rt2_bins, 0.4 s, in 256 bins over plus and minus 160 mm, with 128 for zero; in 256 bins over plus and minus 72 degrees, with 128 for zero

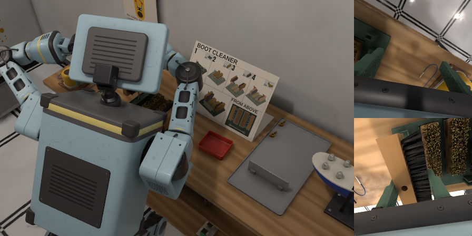R 498 119 920, 0 1 -100, -27 -96 -1, 53. L 359 281 947, -1 0 -100, 0 100 0, 110. Base. Camera -525 -587 1955, 62 31 -72, 43 -90 -3

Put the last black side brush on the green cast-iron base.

0 128 128 113 128 128 128 154 128 128 128 128 128 128 0 128 128 128
